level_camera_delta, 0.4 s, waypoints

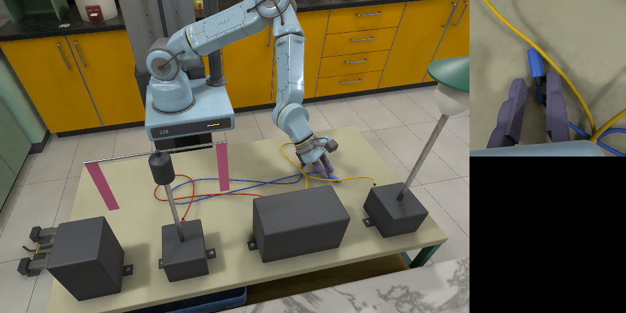R 241 614 582, 52 72 -46, -66 0 -75, 22. Base. Camera 631, -2 68 73, 100 3 0

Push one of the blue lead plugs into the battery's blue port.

R513499489500500500500 B500500500
